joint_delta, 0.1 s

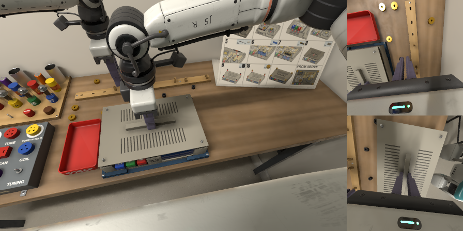R joints 104 10 -103 100 -78 78 -5, 388 14 86, 0 0 -100, -100 -3 0, 15. L joints 107 13 -119 62 -63 77 -46, 576 111 96, 0 0 -100, 100 3 0, 8. Torso joints 326. Base. Head -10 55. Camera 141 -12 464, 56 -10 -82, -17 -99 0

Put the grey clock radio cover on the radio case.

R500497485501498484501485 L501500500501500500500501
